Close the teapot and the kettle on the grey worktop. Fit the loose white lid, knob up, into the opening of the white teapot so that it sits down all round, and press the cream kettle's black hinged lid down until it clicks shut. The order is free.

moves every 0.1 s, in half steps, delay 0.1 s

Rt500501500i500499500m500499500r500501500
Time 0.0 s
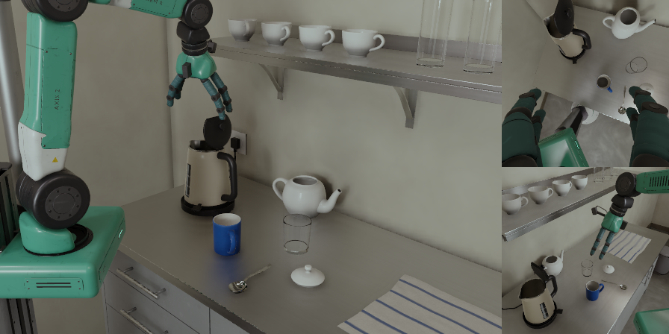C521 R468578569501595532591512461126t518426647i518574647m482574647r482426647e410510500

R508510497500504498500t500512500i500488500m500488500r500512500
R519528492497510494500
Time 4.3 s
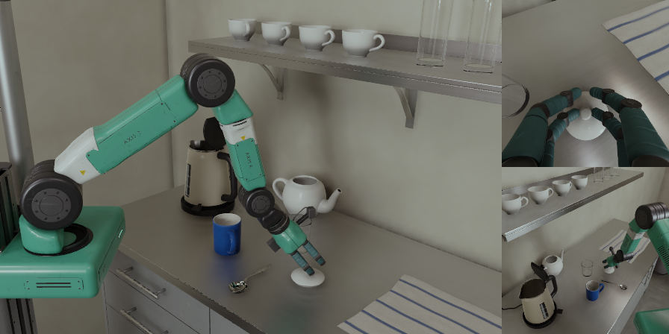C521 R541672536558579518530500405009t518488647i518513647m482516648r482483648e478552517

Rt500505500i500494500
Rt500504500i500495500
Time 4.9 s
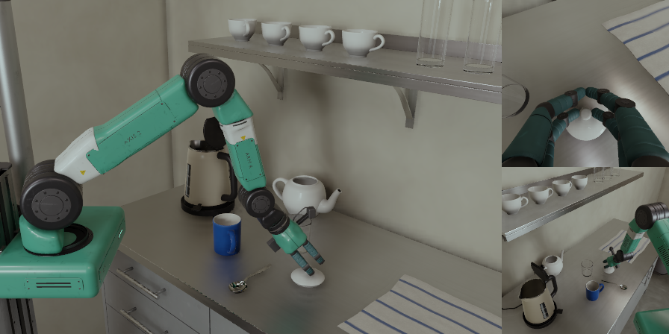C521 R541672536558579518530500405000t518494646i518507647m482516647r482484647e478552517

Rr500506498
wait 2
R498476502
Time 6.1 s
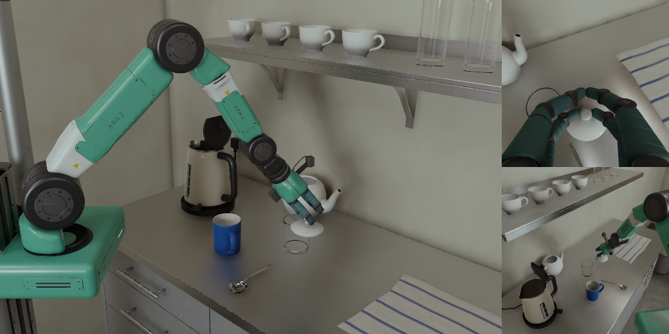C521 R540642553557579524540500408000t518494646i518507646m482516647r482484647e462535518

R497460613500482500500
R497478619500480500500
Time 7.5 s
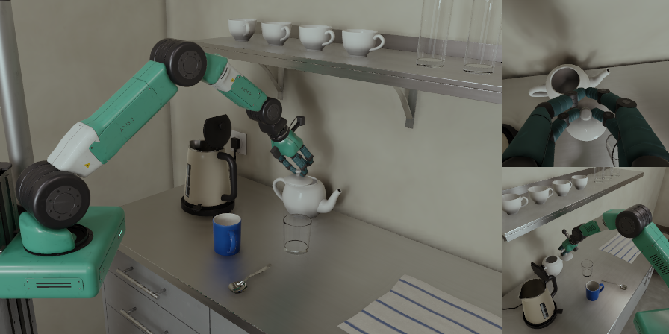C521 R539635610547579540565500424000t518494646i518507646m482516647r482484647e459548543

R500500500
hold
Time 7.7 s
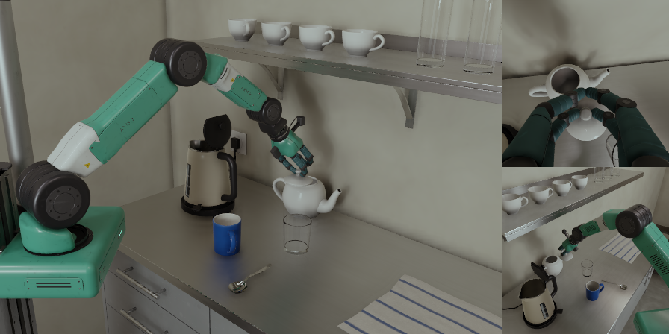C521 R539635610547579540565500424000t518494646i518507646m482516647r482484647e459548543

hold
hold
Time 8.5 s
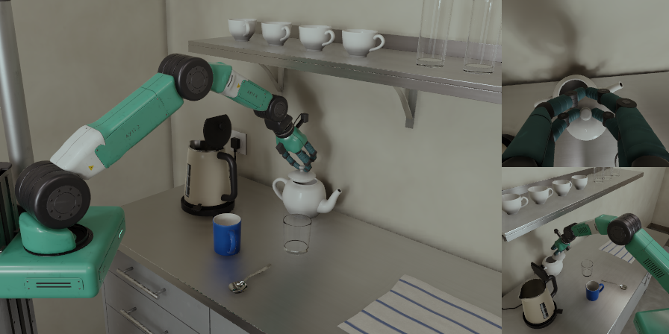C521 R543636624545579541568500426000t518494646i518507646m482516647r482484647e462557549

R521516562502496498500
R512524537502498498500
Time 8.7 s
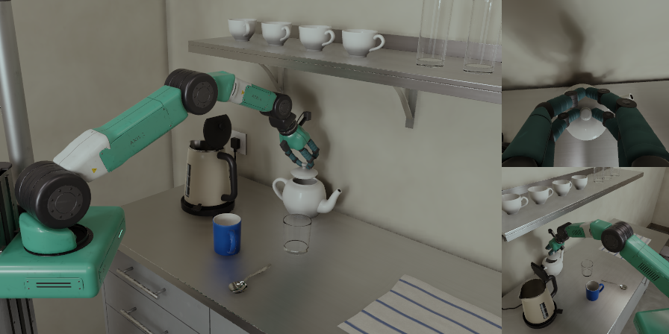C521 R546637632544580542569500428000t518494646i518507646m482516647r482484647e465567554

R506524515
R500520504
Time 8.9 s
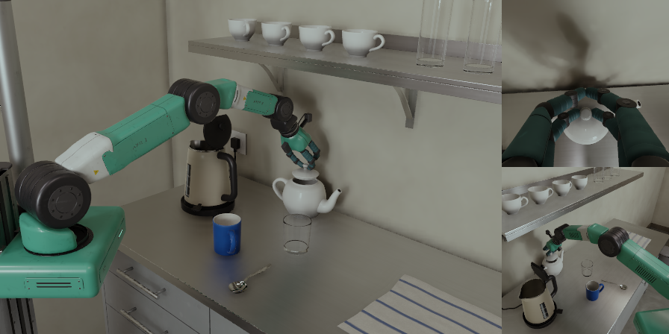C521 R546640635544579542570500428000t518494646i518507646m482516647r482484647e466573556

R500516502
R500518500
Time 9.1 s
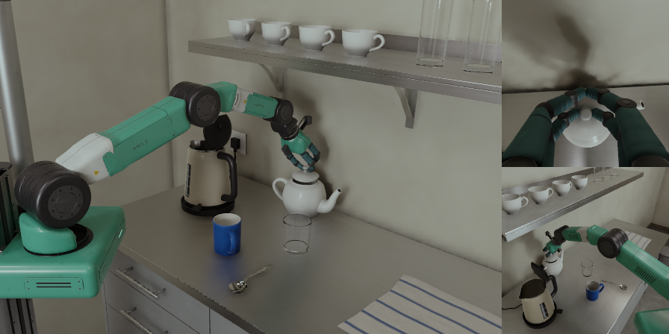C521 R547642635544579543570500428000t518494646i518507646m482516647r482484647e466575557

R500518500
R500516500
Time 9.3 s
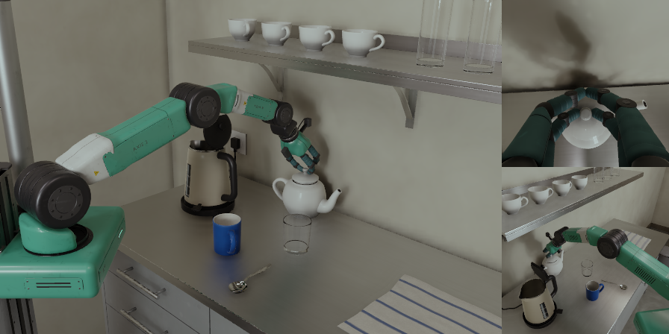C521 R547644635544579543570500428000t518494646i518507646m482516647r482484647e466576557

R500510498
hold
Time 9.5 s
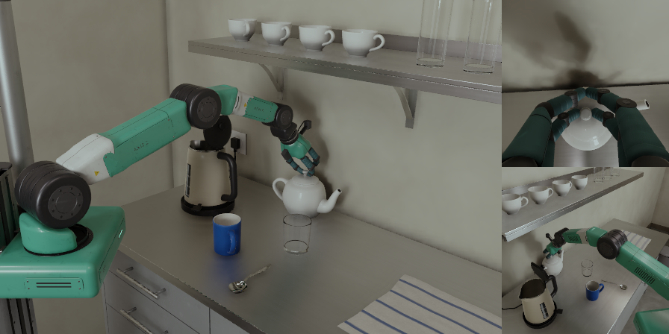C521 R547645635544579543570500428000t518494646i518507646m482516647r482484647e466576557

hold
hold
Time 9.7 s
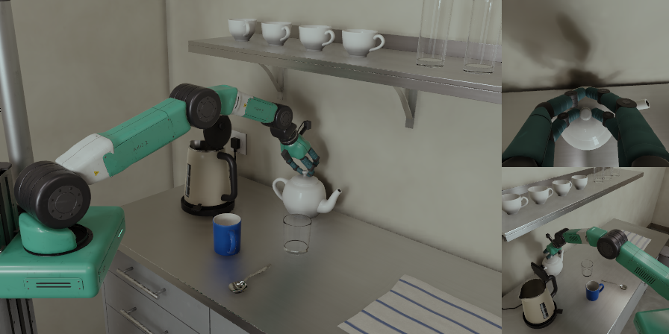C521 R546645635544579543570500428000t518494646i518507646m482516647r482484647e466576557

Ri500497499r500506498
Rt500497500i500501500m500497499r500503499
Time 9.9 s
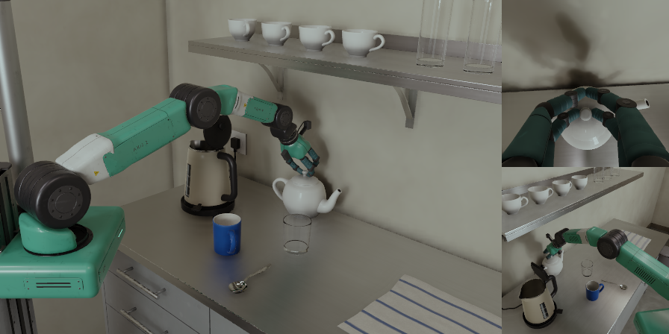C521 R546645635544579543570500428000t518494646i518507646m482516647r482484647e466576557

Rt500489500i500509500m500502499r500498499
Rt500485501i500514501m500505500r500495500
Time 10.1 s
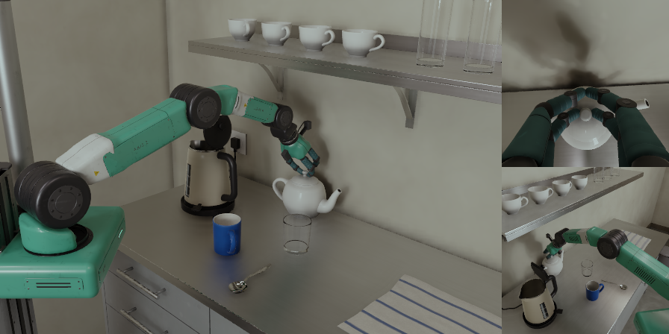C521 R547645635544579543570500428000t518493646i518508646m482516647r482484647e466576557

Rt500487501m500506500r500494500
hold
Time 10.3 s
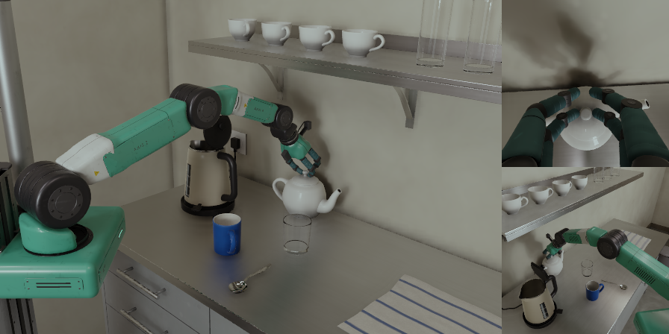C521 R547646635544579543570500428018t518483647i518516646m482519646r482481646e466576557

Rm500502500
hold
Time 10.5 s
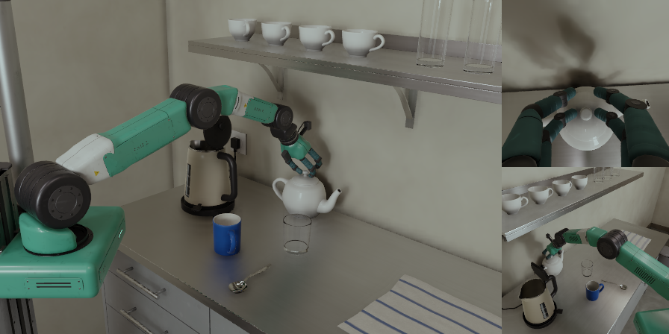C521 R546646635544579543570500428027t518478647i518521647m482522647r482478647e466576557

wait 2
R498478498
R489460495500498500500t500506500i500494500m500495500r500505500
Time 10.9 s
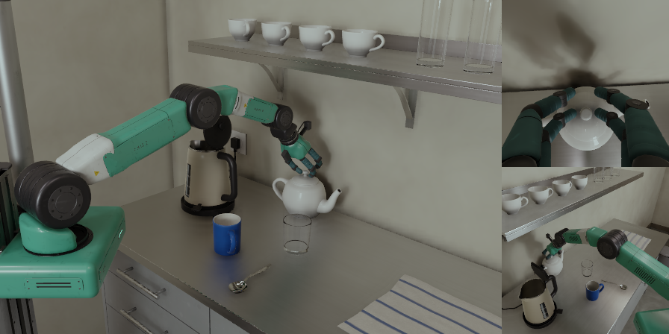C521 R546645635544579543570500428027t518478647i518521647m482522646r482478647e466576557

R460454484500496502500
R429464474498496502500t500506500i500494500r500505500
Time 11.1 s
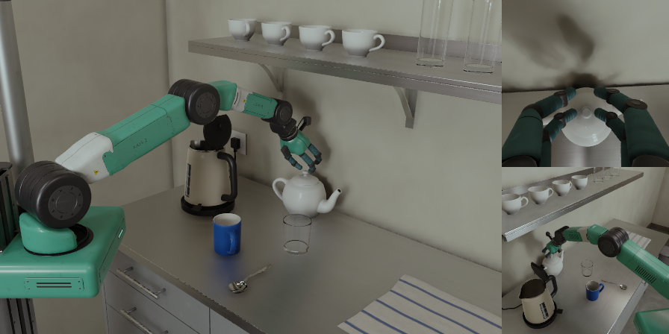C521 R545641635544579543570500429022t518481647i518519647m482520647r482480647e466574557

R408468468496494502500t500506500i500494500m500495500r500505500
R400468469496492502500t500506500i500494500m500495500r500505500
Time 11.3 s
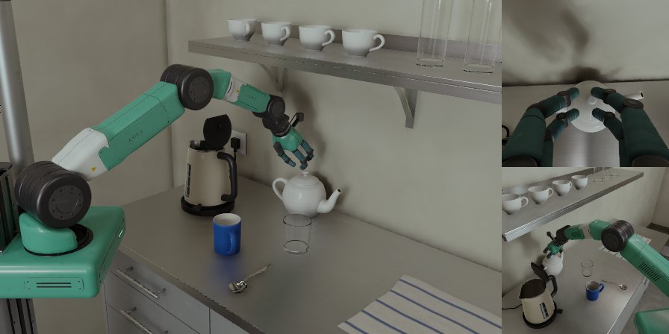C521 R537637632543579543571500430015t518484647i518516647m482518646r482483647e462564555

R401460475496490504500t500506500i500494500m500495500r500505500
R401450483494490505500t500506500i500494500m500495500r500506500
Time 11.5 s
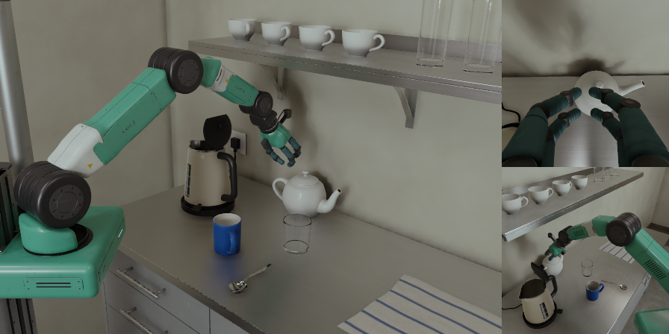C521 R528634629541580544573500432008t518488647i518512647m482515647r482485647e457554552

R407438492494490505500t500506500i500494500m500495500r500506500
R411432498494490505500t500505500i500494500m500495500r500506500
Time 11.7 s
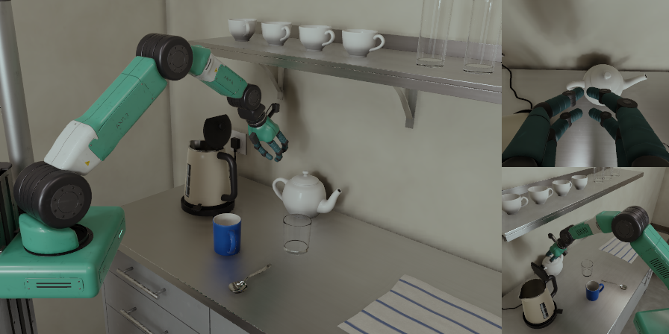C521 R518629627539581544576500435001t518492647i518509647m482512647r482488647e451546549

R416428501494490505500m500495500r500506500
R418428501494488505500i500497499m500495500r500505500
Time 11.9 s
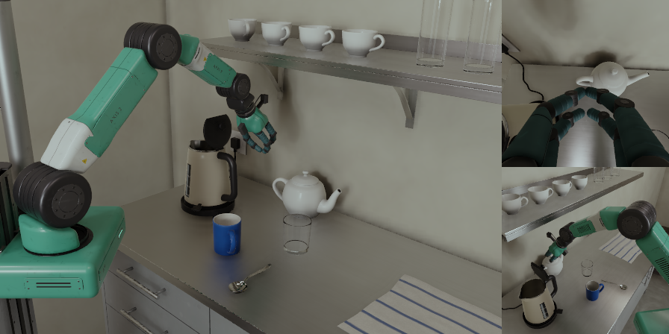C521 R509622627536582544578500437000t518494648i518507648m482509647r482492647e445539547

R422430503496488504500t500504498i500494498m500498499r500503499
R428436502496490504500t500505498i500493497m500497498r500504498
